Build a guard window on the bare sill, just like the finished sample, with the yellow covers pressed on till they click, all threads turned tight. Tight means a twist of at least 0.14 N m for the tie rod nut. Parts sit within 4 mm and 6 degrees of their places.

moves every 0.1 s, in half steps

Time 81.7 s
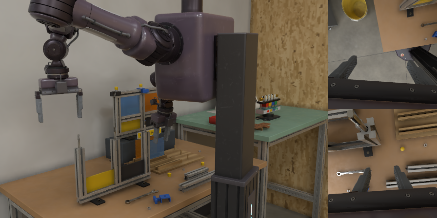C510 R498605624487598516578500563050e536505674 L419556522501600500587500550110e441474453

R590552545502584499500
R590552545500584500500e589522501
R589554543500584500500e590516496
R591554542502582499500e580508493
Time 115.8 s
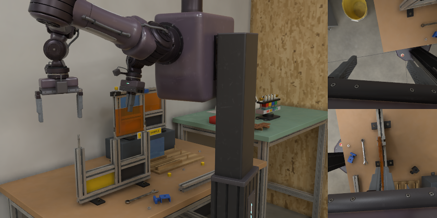C510 R462568617485598484428500570005e530482672 L419556522500600500587500550110e441474453

R503510503
R503514503
R503514501
R502508499
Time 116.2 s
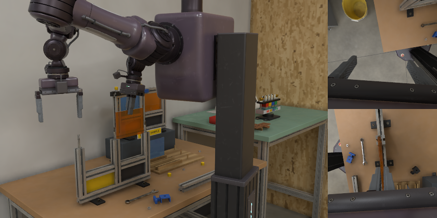C510 R462572618485598484428501570005e529484672 L419556522500600500587500550110e441474453

R504502499
hold
hold
R503526501
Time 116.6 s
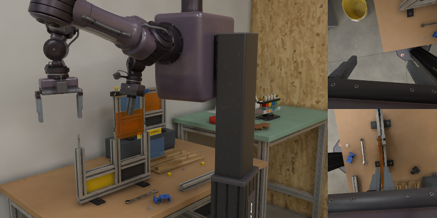C510 R462573618485598484428500570005e529484672 L419556522500600500587500550110e441474453

R503556501e482522498
R502578499e475528496
R502586499
R504574499501500502500
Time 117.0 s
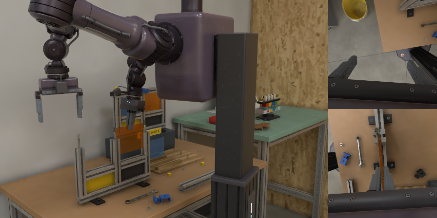C510 R462590618486598484428501570005e525490671 L419556522500600500587500550110e441474453

R504556501
R503538501
R502524499500500500500
R502512499
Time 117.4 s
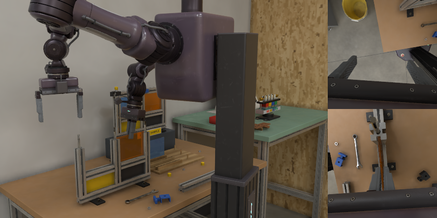C510 R462598618485598485428500570005e523495671 L419556522500600500587500550110e441474453

hold
hold
R504502501500500500515
hold
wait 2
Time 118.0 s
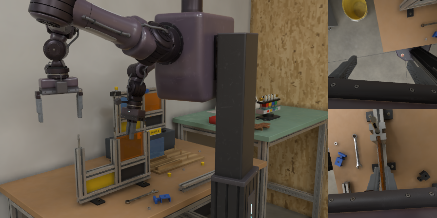C510 R462598618485598485428500569011e523496671 L419556522500600500587500550110e441474453

R502500499
R502498499
R502494499
R504476499
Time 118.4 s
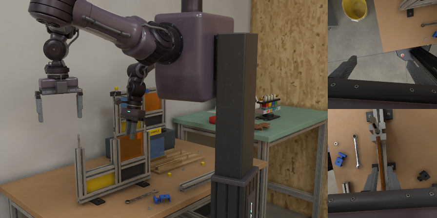C510 R462598617486598485428500570020e523496671 L419556522500600500587500550110e441474453

R503452503500500500506
R509428525
R518416547
R529428577 L504498501
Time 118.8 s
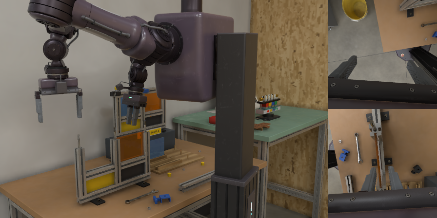C510 R464582625485598485428500569026e531489673 L419556521500600500587500550110e441474453

R535448600e589478512
R537486608
R536522608500502500500
R534548605
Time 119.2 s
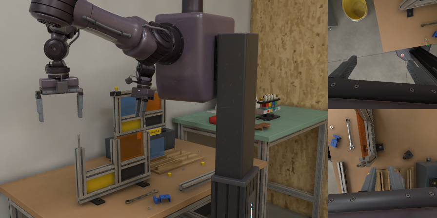C510 R472582649485598485429500570026e549489675 L419556522500600500587500550110e441474453

R534558603
R535562602
R535560600
R535560602
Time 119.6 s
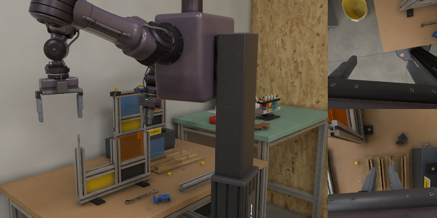C510 R478594669485598484429501570026e556494675 L419556522500600500587500550110e441474453

R535560600
R528564581
R520566559
R511556532
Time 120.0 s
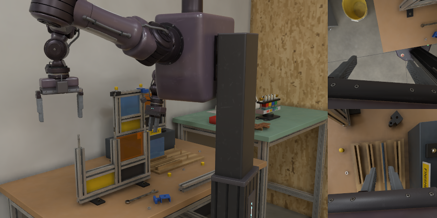C510 R484610688486598484429501570026e553498675 L419556522500600500587500550110e441474453

R505542509
R502522499503502501500
hold
R501498497
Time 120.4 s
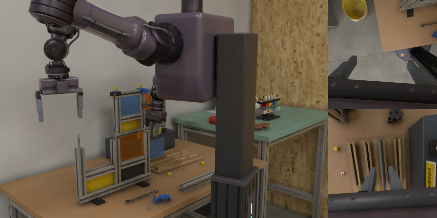C510 R485614689485598485429500571026e551501675 L419556522500600500587500550110e441474453

hold
hold
hold
R499498496
hold
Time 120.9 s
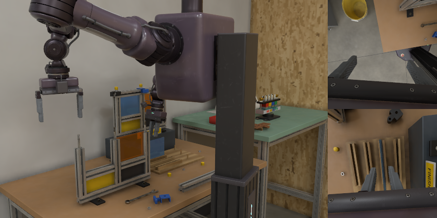C510 R484615689485598485429500571026e551501675 L419556522500600500587500550110e441474453

hold
hold
R502520499
R500542500500498500500
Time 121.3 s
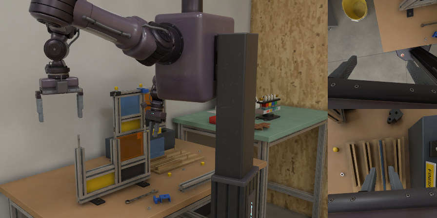C510 R484616689485598485429500571026e550501675 L419556522500600500587500550110e441474453

R502544499
R502534499
R502518499
R501504497
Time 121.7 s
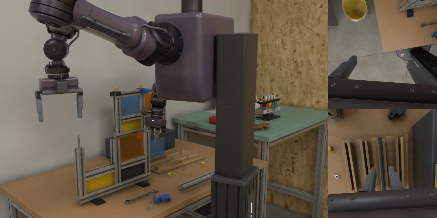C510 R484624689485598485429500570026e546505675 L419556522500600500587500550110e441474453

hold
R501498497500500500474
hold
hold
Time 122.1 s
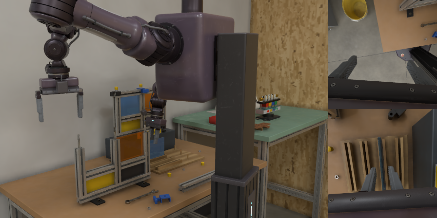C510 R484624689485598485429500570026e546505675 L419556522500600500587500550110e441474453

hold
hold
hold
hold
hold
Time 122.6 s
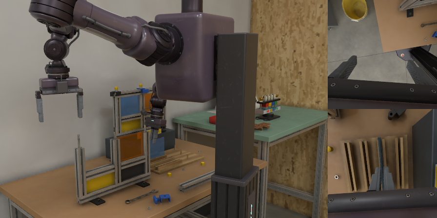C510 R484624689485598485429500570005e546505675 L419556522500600500587500550110e441474453

R502474499
R501448496
R493420486
R487404469
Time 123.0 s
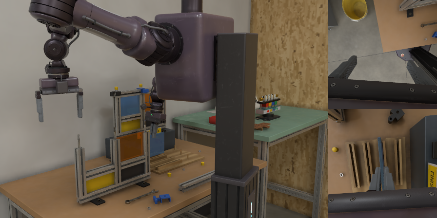C510 R483614688485598485429500570005e551501675 L419556522500600499587500550110e441474453

R471412440
R458430415
R450436405e479478501
R452438404e468480499
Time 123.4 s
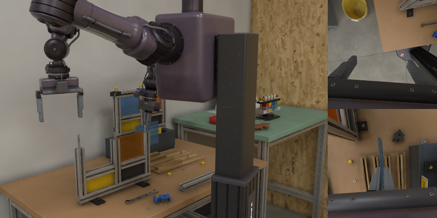C510 R475597671485598485429500570005e552495675 L419556522500600500587500550110e441474453

R451438403e462478500
R454440404
R454438404
R455438406
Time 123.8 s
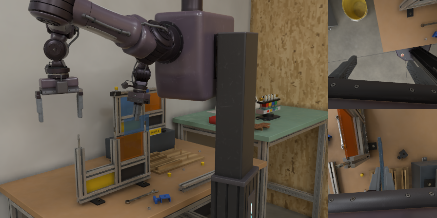C510 R465584650485598485429500570005e543491675 L419556522500600500587500550110e441474453

R452438404
R454440404
R453438406e424468478
R455438406e422464470
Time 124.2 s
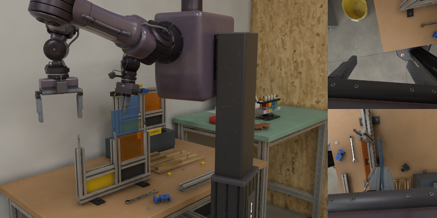C510 R454571629485598485429500570005e528485672 L419556522500600500587500550110e441474453

R455438406e420470464
R455438406e423470461
R455440406498498501500e422468451
R455440406e426468445
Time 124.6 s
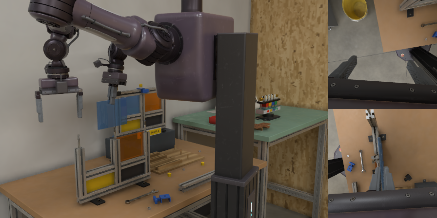C510 R443557608485598485428500570005e511478663 L419556522500600500587500550110e441474453

R455440406e432460437
R456450411e437454429
R468500433e449482446
R483556457
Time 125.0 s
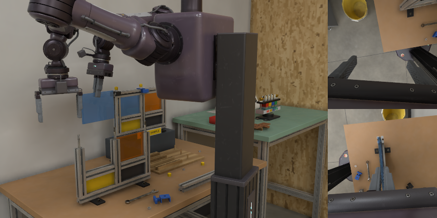C510 R433550589486598485428500569005e498470649 L419556521500600500587500550110e441474453

R494578483
R500574500
R504558505
R504538501
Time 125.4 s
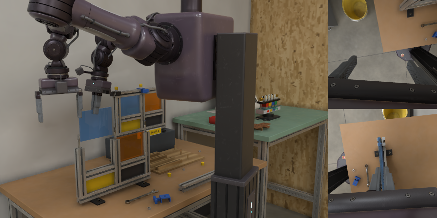C510 R432564586485598484428500569005e493478648 L419556522500600500587500550110e441474453

R506518498
hold
hold
R503498503
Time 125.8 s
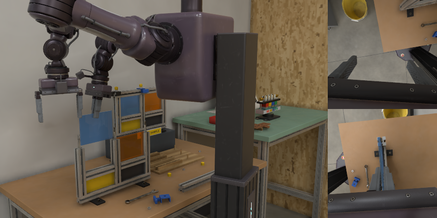C510 R432568586485598485428500569005e493480648 L419556521500600500587500550110e441474453

hold
hold
R503498503
R505498502
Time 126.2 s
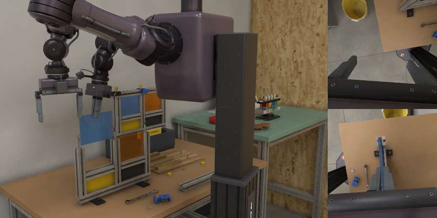C510 R432568586485598485428500569005e493480648 L419556522500600500587500550110e441474453

R505498502
hold
hold
R503504503
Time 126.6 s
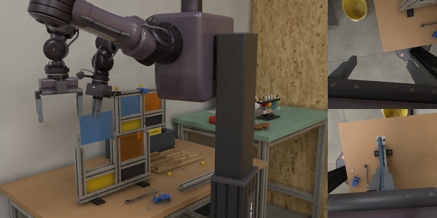C510 R432568587485598485428500569005e493480648 L419556522500600500587500550110e441474453

R501510504
R503514501
R503512501
R503508501
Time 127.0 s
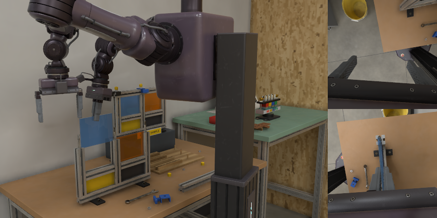C510 R432572587485598485428500569005e493481648 L419556522500600500587500550110e441474453

hold
R504498501
hold
hold
R503514501
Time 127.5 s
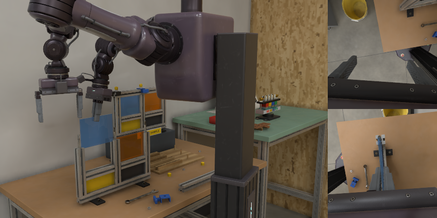C510 R432572587485598485428500569005e493482648 L419556522500600500587500550110e441474453

R503542501
R504570499
R504586501
R503580501
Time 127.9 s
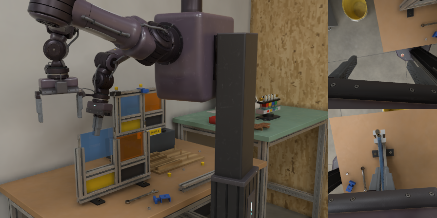C510 R432589587486598485428500569005e490490647 L419556522500600500587500550110e441474453

R504562501
R504544501
R503530501
R503516501
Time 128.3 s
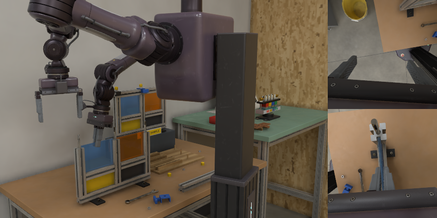C510 R432598587485598485428500569005e489496646 L419556522500600500587500550110e441474453

hold
R504500501
hold
hold
R503502501500500500515
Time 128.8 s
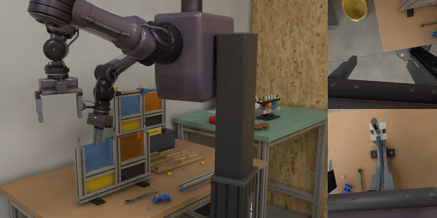C510 R432598587485598485428500569005e489497646 L419556522500600500587500550110e441474453

hold
hold
hold
hold
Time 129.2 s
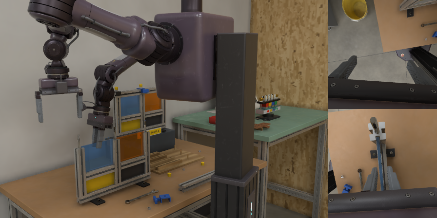C510 R432599587485598485428500569020e489497646 L419556522500600500587500550110e441474453

hold
R504490501
R504470501e500478500
R503446501 Le498496505
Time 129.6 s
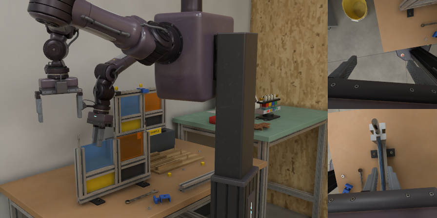C510 R432597587485598485428500569020e489495646 L419556522500600500587500550110e441473453

R501422502
R503414501
R502424499
R504450501e506468500
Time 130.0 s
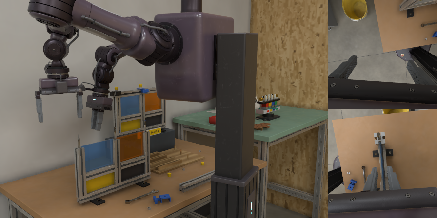C510 R432579587485598485428500569020e491486648 L419556522500600500587500550110e441474453

R503474501
hold
hold
hold
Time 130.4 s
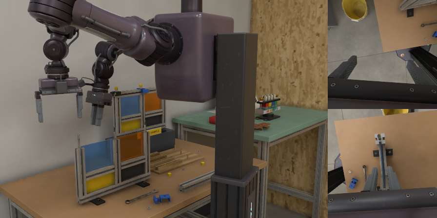C510 R432576587485598485428500569020e492483648 L419556522500600500587500550110e441474453

B499500497
B496501486
B491502469
B486503454
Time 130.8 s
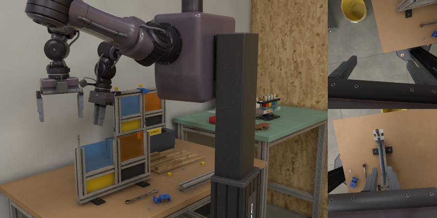C510 R435576590485598486431500573020e498483649 L419556526501600500589500546110e438474456

B483504444
R506496500 B482505442
B484504448
B488503461
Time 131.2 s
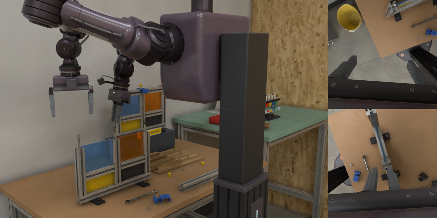C510 R451576601482598488445500583020e522483648 L424556540500600500595500530110e431474468

B493501478
hold
hold
hold
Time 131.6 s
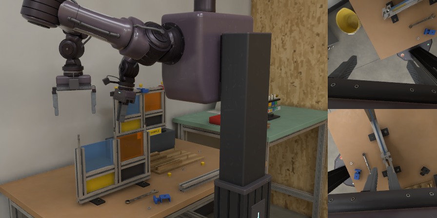C510 R454576603482598489448500585020e527483647 L425556543500600499596500527110e429474472

hold
hold
R530512507502498499530
R556528514501496497500
